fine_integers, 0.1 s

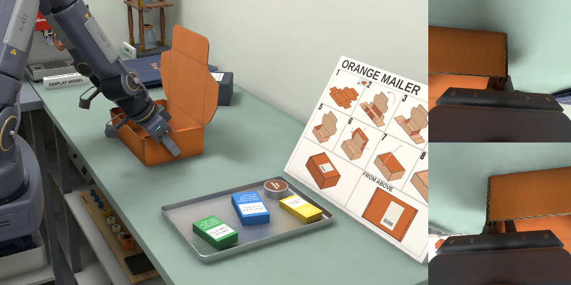R 491 -105 31, 54 1 -84, -1 100 1, 19. L 487 121 31, 55 0 -84, -1 100 0, 9. Base. Camera 3 -1289 625, 41 81 -41, 89 -46 0
49084,-10478,3123,-65,25656,165,1877,48703,12098,3108,-150,25609,20,884,0,0,0

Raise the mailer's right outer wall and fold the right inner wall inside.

49109,-10941,3165,-33,25669,18,1059,48670,12165,2845,-125,25652,78,452,2,10,2
